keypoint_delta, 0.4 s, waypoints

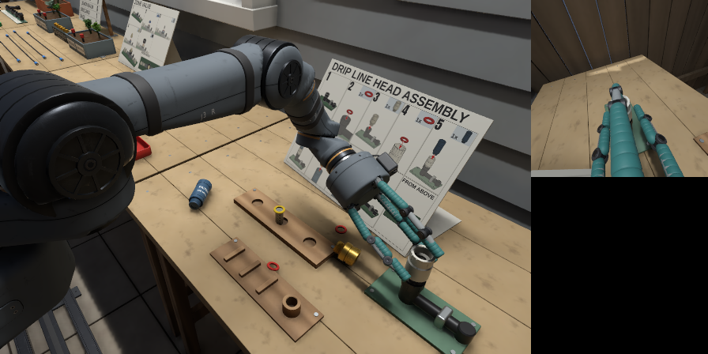R 244 447 382, 49 34 -80, -64 -48 -60, 60. Base. Camera 557, -1 59 81, 100 2 0

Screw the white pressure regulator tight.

R515458474462580561477599536 B500500500
